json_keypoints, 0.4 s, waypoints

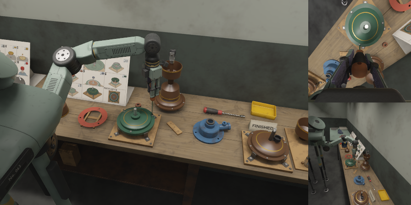R 663 -323 230, 0 0 -100, 69 73 0, 30. Base. Camera -224 -529 934, 74 16 -65, 22 -98 1
{"arm": {"points": [663.7, -323.8, 349.6, 645.8, -341.7, 229.7, 680.5, -305.2, 229.6]}, "base": [0.0, 0.0, 0.000]}

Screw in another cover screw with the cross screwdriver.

{"arm": {"points": [663.0, -326.2, 349.4, 667.7, -346.0, 229.4, 657.9, -305.8, 229.5]}, "base": [0.0, -0.2, 0.000]}
